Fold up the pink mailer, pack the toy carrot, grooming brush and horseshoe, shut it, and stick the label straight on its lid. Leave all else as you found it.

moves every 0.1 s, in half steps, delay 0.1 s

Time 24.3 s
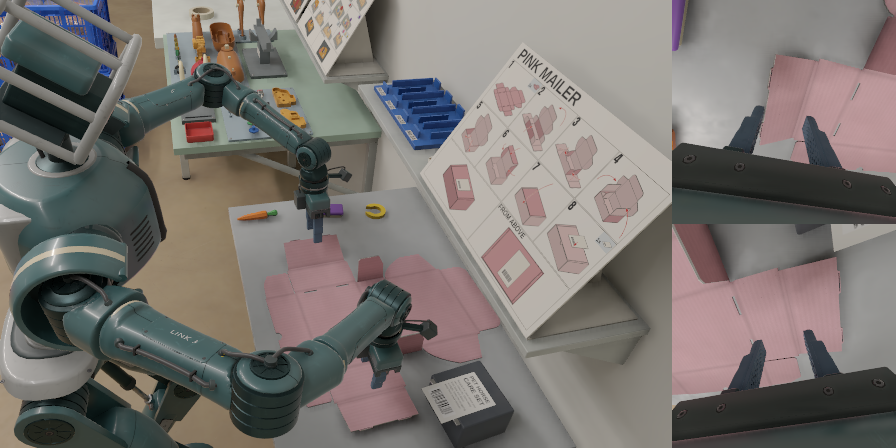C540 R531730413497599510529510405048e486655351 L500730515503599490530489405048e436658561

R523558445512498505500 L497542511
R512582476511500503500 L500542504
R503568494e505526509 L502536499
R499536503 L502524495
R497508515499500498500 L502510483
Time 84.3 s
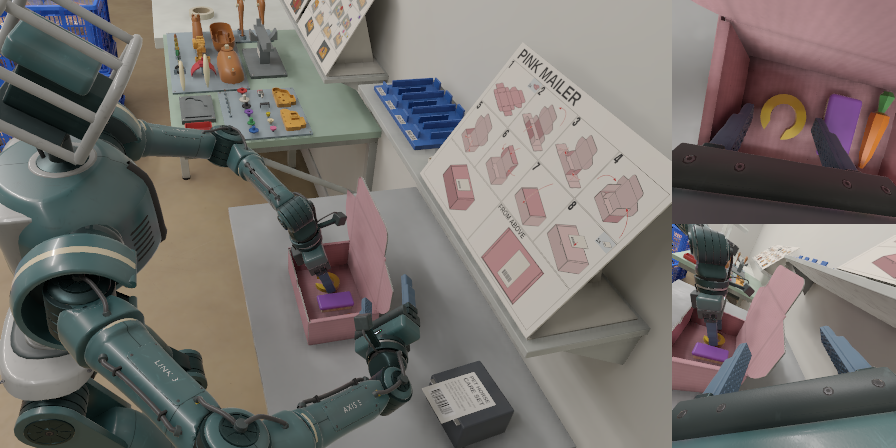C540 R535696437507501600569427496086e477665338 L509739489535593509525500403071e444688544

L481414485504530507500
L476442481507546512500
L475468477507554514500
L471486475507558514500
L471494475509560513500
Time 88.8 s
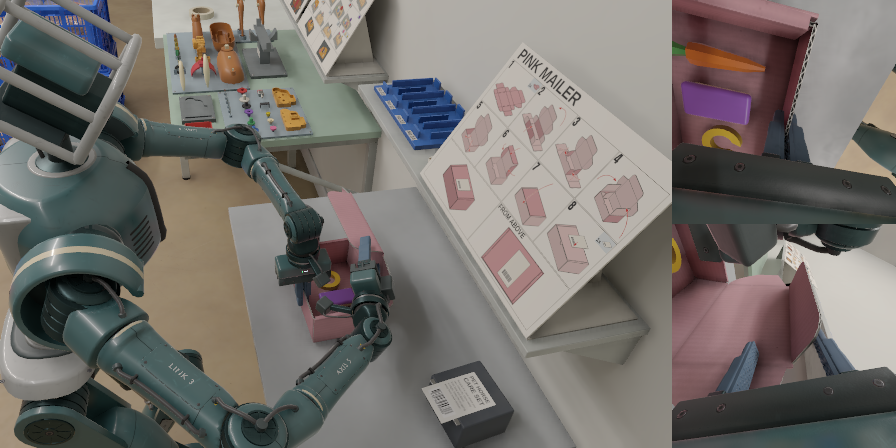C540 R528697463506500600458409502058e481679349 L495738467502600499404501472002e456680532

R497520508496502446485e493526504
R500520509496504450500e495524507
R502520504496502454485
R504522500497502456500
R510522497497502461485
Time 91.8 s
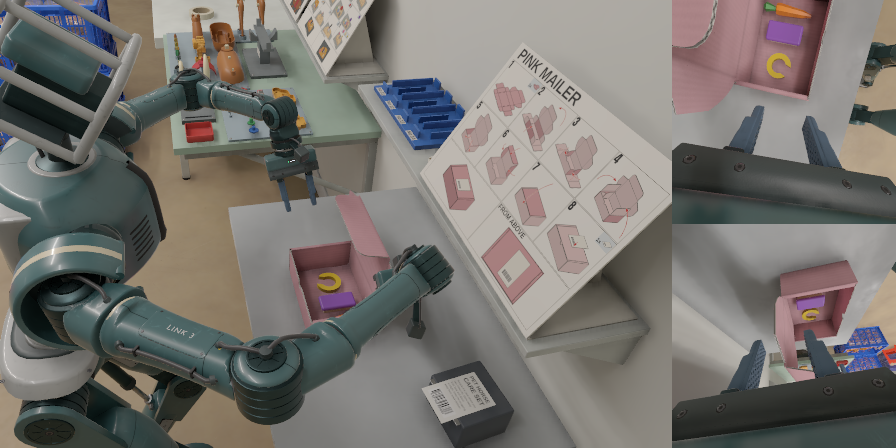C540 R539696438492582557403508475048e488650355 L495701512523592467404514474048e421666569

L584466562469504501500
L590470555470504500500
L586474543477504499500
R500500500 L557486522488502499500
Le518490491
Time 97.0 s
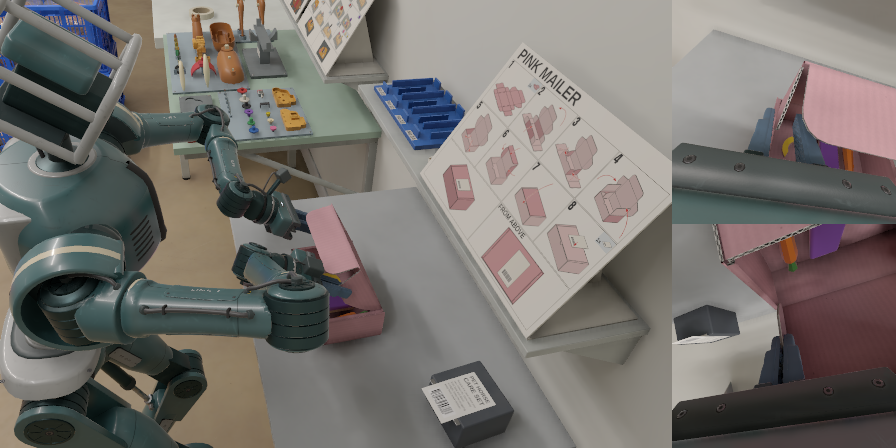C540 R518713452585550519481497598002e495649379 L503711501583550526532497405024e433682558

L432440474508522516500
L456442480516538526500
L481450485519546533500
L493456488520550534500
L508464485518550534500
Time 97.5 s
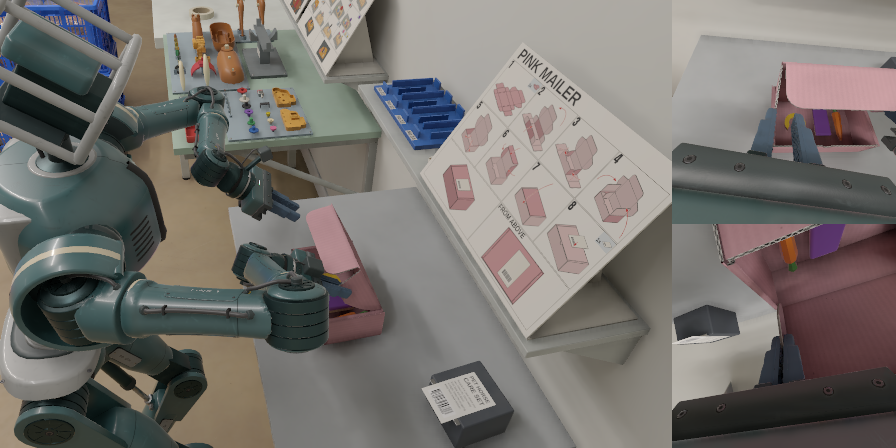C540 R518713452585550518481497598002e495649379 L490696496576564510502512401020e430668564

L515470481518550534500
L525476475518548534500
L535482472519550533500
L539486471519550533500
L539488471520550534500
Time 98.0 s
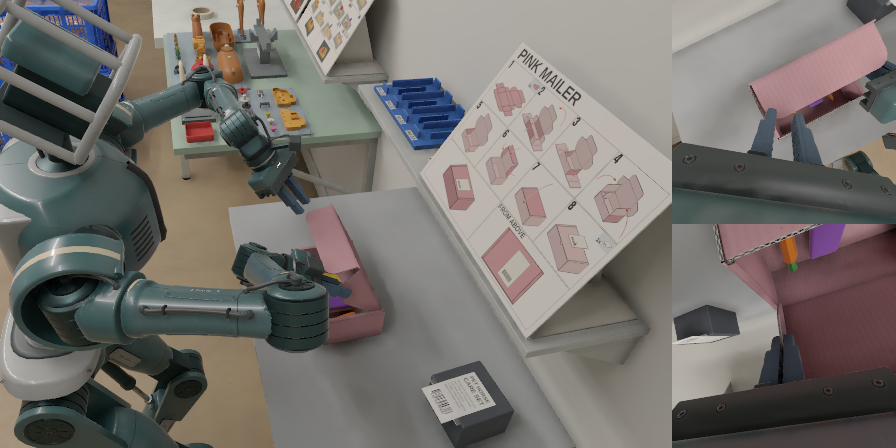C540 R518713452585550519480497598002e495649379 L495690491556582493459521411020e434659562

L539490471520550534500
L541496470519550533500
L541504471519550533500
L541510471519550533500
L541512474519548533500
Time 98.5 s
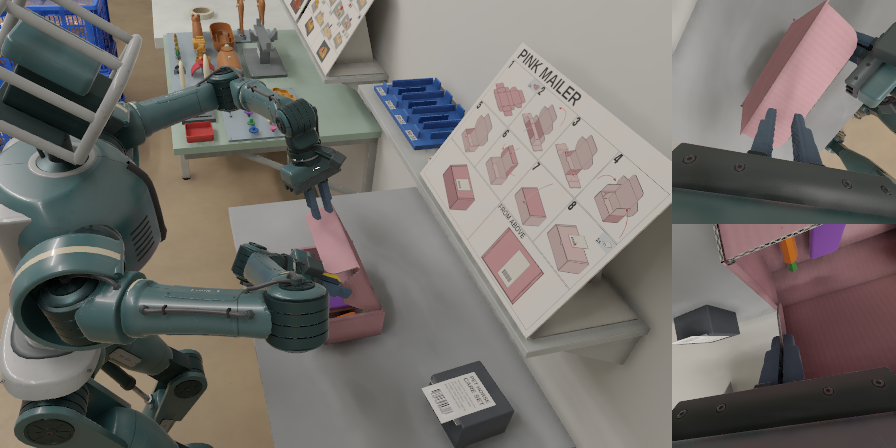C540 R518713452585550518480497598002e495649379 L506689482520598492416513448020e453653543

L541512474518548531500
L527508483513534520500
L512504493506514508500
Le499490498
hold
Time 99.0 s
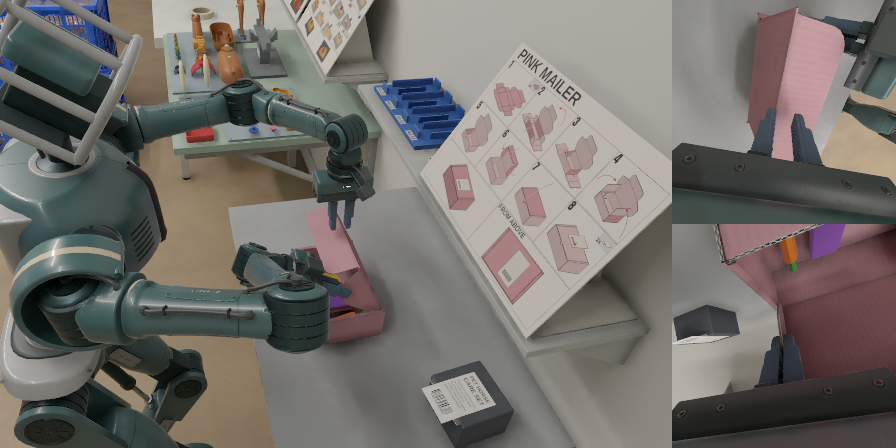C540 R518713452585550519480497598002e495649379 L512691477500600500403499475020e460650529

hold
hold
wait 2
L503502501
hold
hold
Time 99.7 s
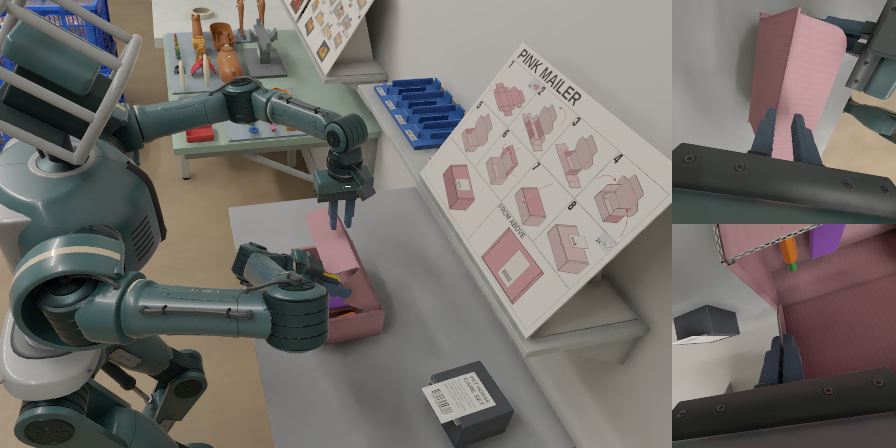C540 R518713452585550519480497598002e495649379 L513691477500600500403500474020e460650529

hold
L503518496
R502502499500500500522 L503532494
R503502496 L503526494
R502500495
R498498492
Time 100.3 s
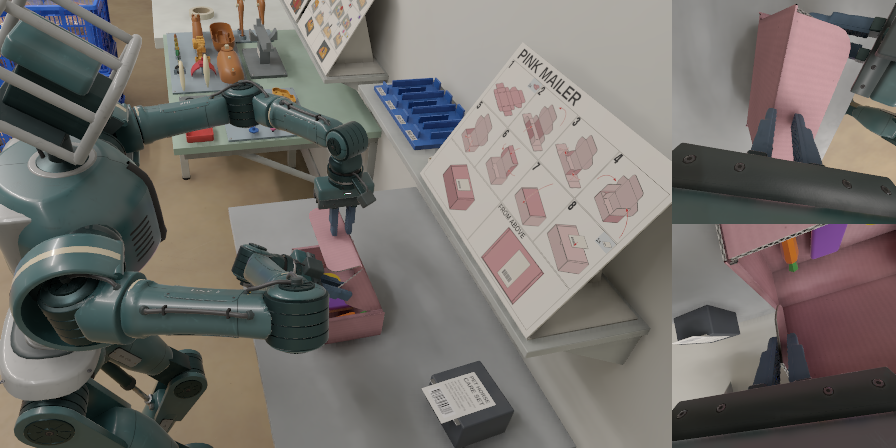C540 R518713451585550519480497598015e495649379 L513694476500600500403500474020e460651529

R489492488e497490495
R465478485e497480499
R448468478498498501500
R471478450489480506500
R507500422481460510540
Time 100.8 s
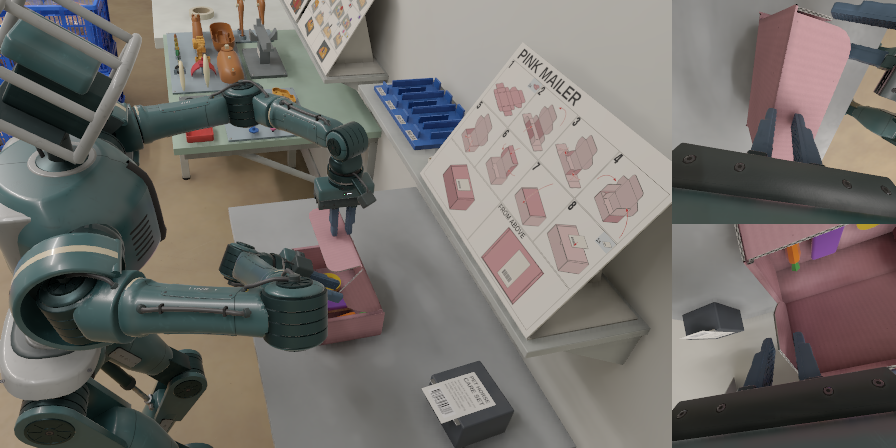C540 R512709448584550519480497598024e494646377 L513694476501600500403501474020e460651528

R524514429475448513540e436484335
R525520457475446513540e436510364 L499508498
R527522483473446514535e449520407 L490514498
R528520497473446514500e465514442 L481522494501502502503
R525520505474446516500e483504475 L474532493
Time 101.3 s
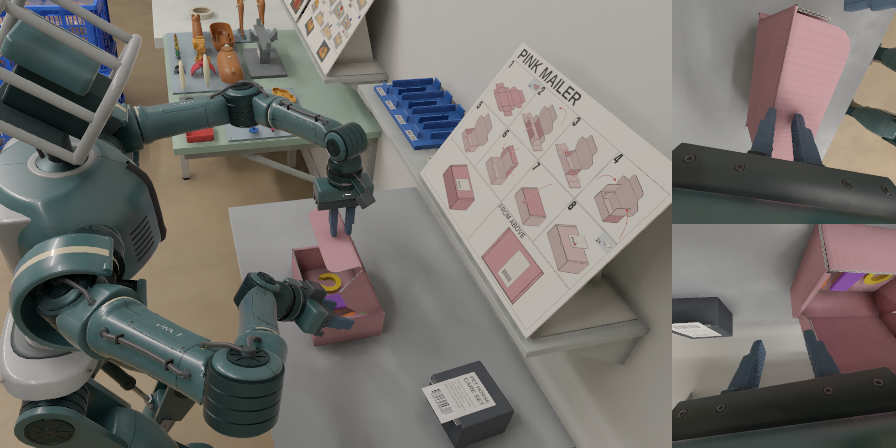C540 R515712434565565539441511580053e481644344 L513695476501600500403501474020e460652529

R524522508476446515500e496490497 L471538493499500503500
R523522510478446514500e508470520 L478536493
R521522509477450512500e516458539
R518520513477452512500e522476543
R516522517477450512500e527518533 L499506503
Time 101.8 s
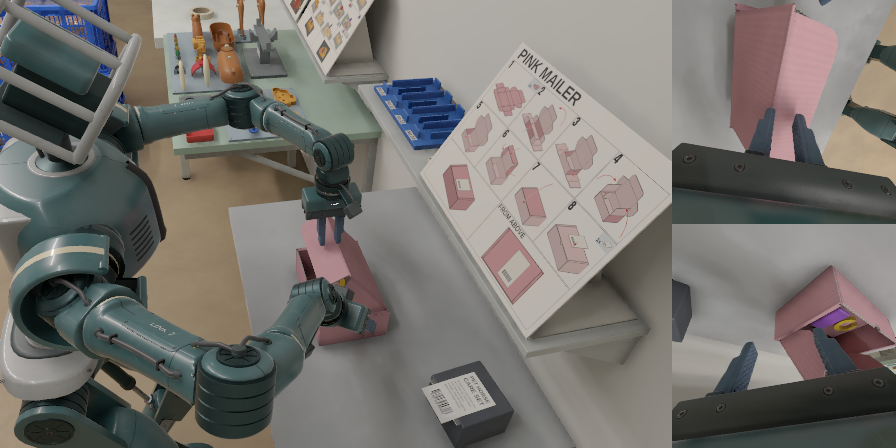C540 R522717436535581548410514541070e480640345 L508699474501600500403501475023e459654531

R510526524478448514500e533536541
R504530534476446515500e539534561
R500530543475446513500
R500532547475446513500
R499534537481456510500
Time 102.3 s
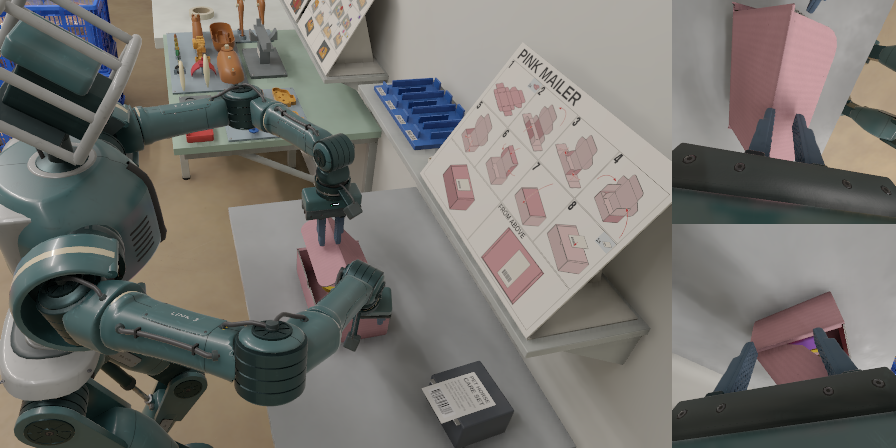C540 R525725444501593537401505489070e491647364 L508699474501600500403500475023e459654531

R499538519489478506500
R500532504
R502522499500500500500
hold
hold
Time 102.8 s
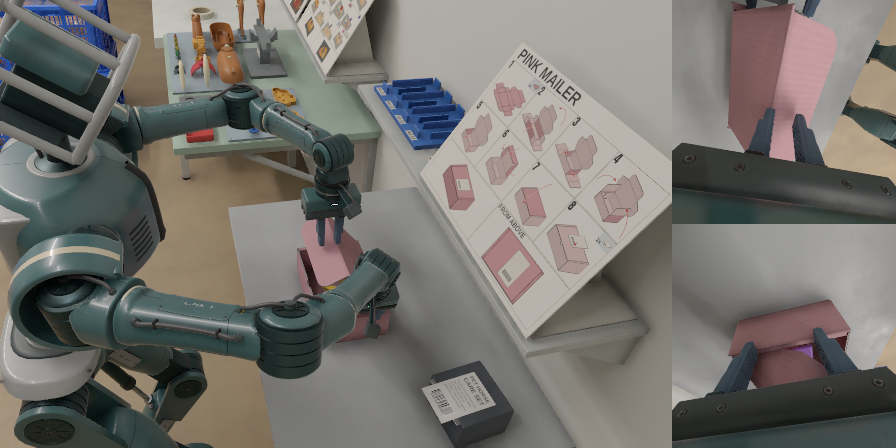C540 R524729448492595531403500475070e493650370 L507699474501600500403501475023e459655531

R501524497 L504518503
L505532504501498502504
L503540505
R502526499 L501542502500498500510
L497536499
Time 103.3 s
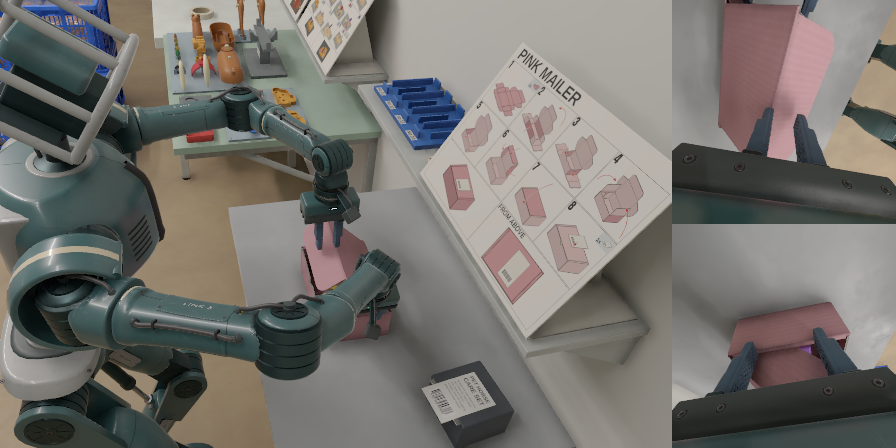C540 R525729448493595531403501475070e493651370 L507703475500600500403500474027e459656532

R497524495 L497532499498500501512
L497528499
L500524500501500497514
L504518500505500484500
L508512503507500471490
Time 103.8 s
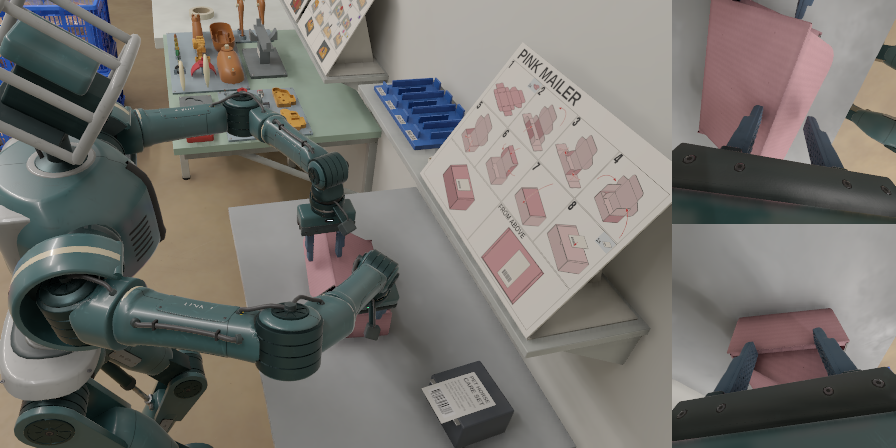C540 R525730449494595532403503474069e493651369 L506710474501600500404501474056e458660533

L508508503510500463500
L508506503510500463500
L502512499510500468500
L500520500508500473500e494502510
L497526499505500479500e497502504
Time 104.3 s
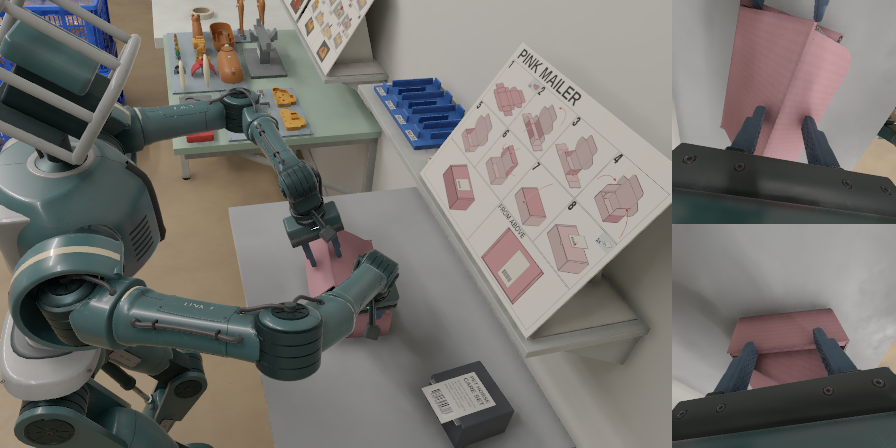C540 R525730448494595532403503474069e493650370 L507713475534594509410535475046e456660538

L497524499503500485500e497508504
L496522497503502489500e497510504
L496520497503502492500
L496520497
L495520498500500500497
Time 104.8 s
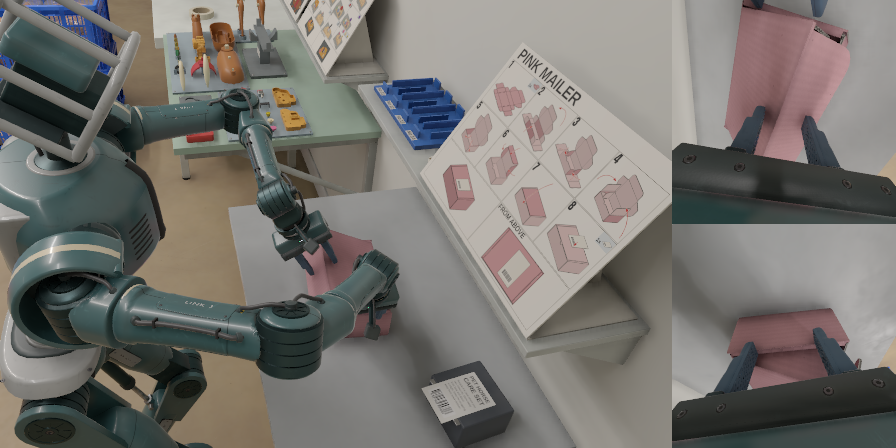C540 R525730448494595532403503474069e493650370 L505718474546588512415547477046e455662538

L496518497500500504497
L496518497498500510500
L495514498493500517500
L495512498491500525503
L492514497493500529500
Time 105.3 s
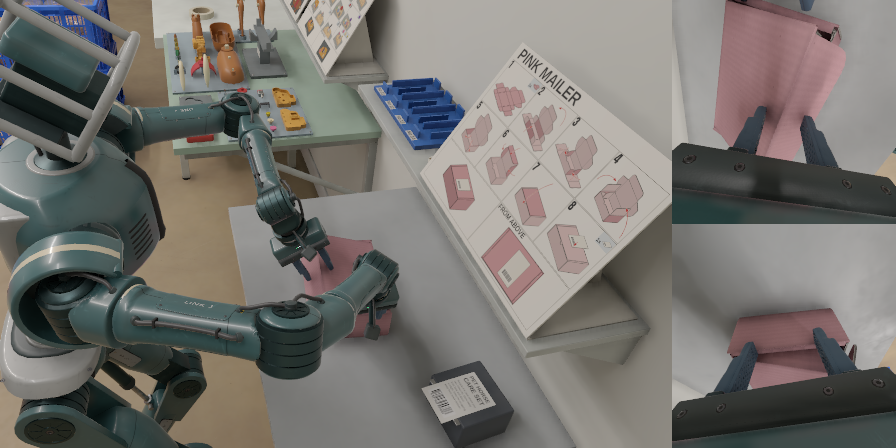C540 R525730448494595532403503474069e493650370 L504721474541591511412542476043e455664538

L494514497493500529504
L494514497493500529500
L497514499492500527500
L497516499492500527500
L500516500492500524500
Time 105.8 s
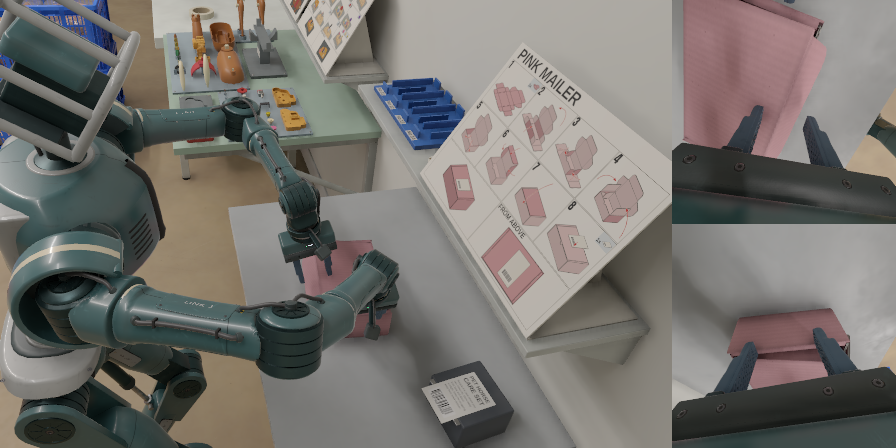C540 R525730448494595532403503474069e493650370 L502724473516599504405517474050e456666536

L500514500495500521500
L500516500497500515500
L503522501
L503526501
L501526502499500503503
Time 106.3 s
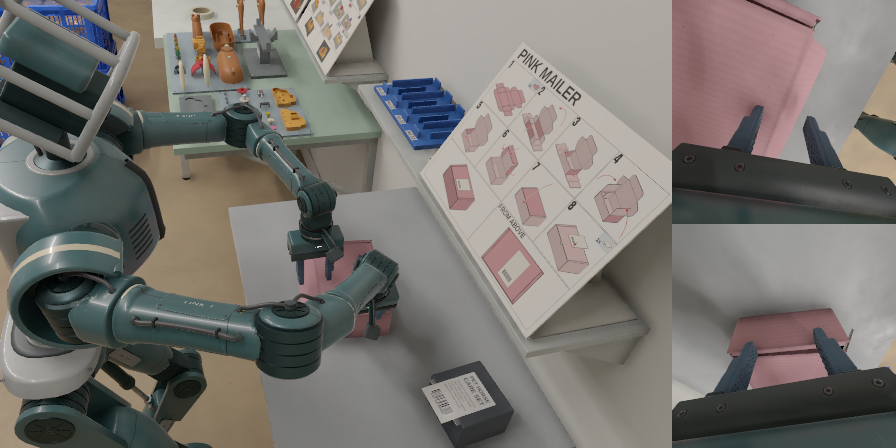C540 R525730448494595532403503474070e493650370 L501726473501600500403501474050e457668534

L501524502499500503503
hold
hold
hold
hold
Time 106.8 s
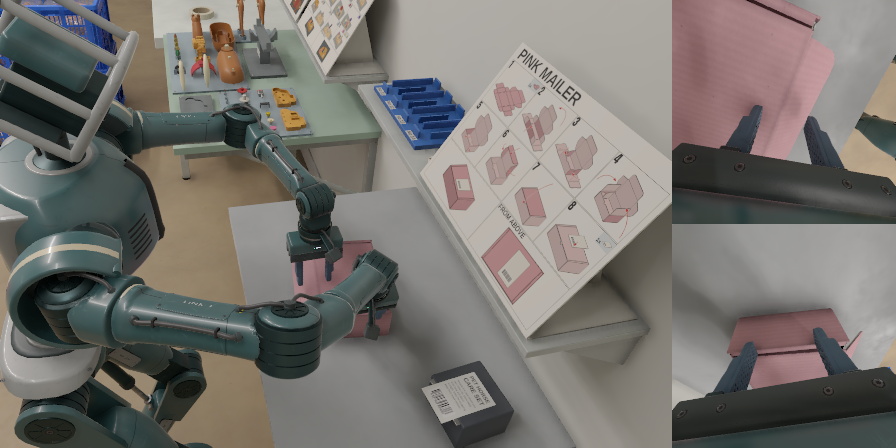C540 R525730448495595532403503475070e493650370 L501727473502600500403502474052e457668534

R492522489494496505500 L495522491500496504500
R487522480494492505500 L487522480500492504500
R482522474495490507500 L478522466497490504500
R477522469495488507500 L471522461496488505500
R478522471495486507500 L471522461497488506500e505510488
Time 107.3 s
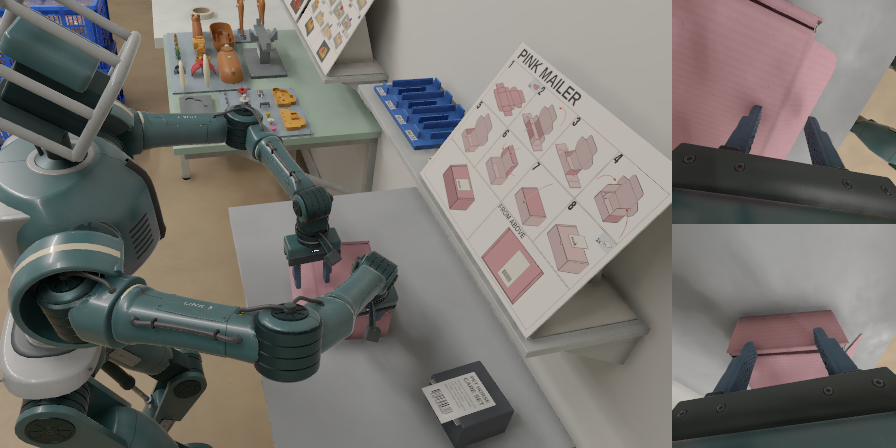C540 R524730447494595532405504470070e493650368 L499727470503600501405503469053e458669533

R479520473495488507500 L472518465497490506500
R484506479 L481500476
R490490489 L489476488
R507472505496512505500 L498446496499500503500
R519456519496524502500 L500430500499502498500
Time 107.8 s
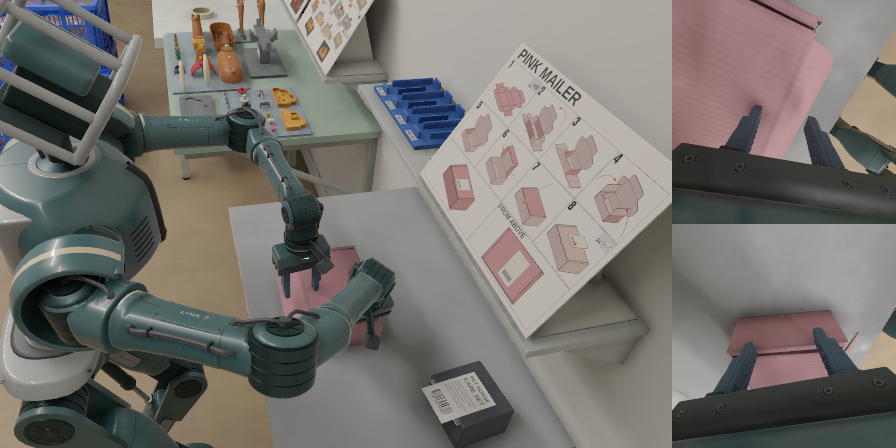C540 R521729442489595530407501463070e491650363 L494725464501600500408501462053e459668531

R515468515498520501500 L498452501
hold
hold
R500502500
R500502500500500500530 L498500501504502498460
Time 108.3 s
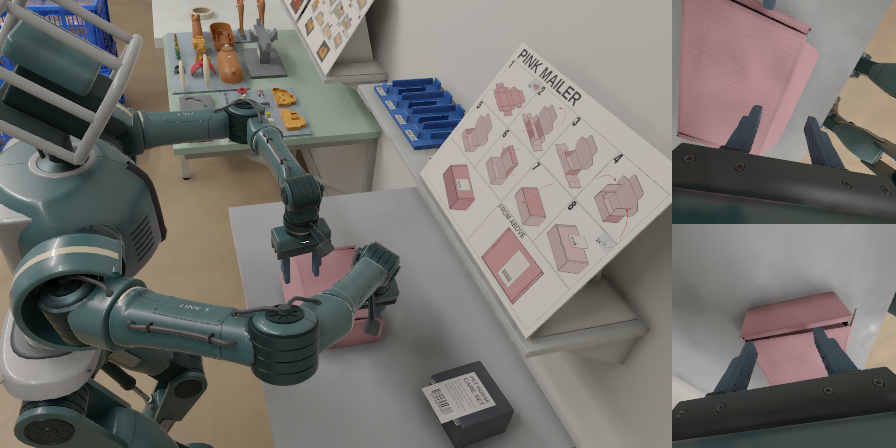C540 R523723444492595530403500474070e492647365 L494715464502600500407502463053e459663531

R497502499 L492500506514518493460
R496502497497502499500 L483500511527538488460
R496502497 L478500514535548484460
R495502498497502499500 L476500515536548483500e508468485
R495502498497502499500 L478500514535548484500e507466483
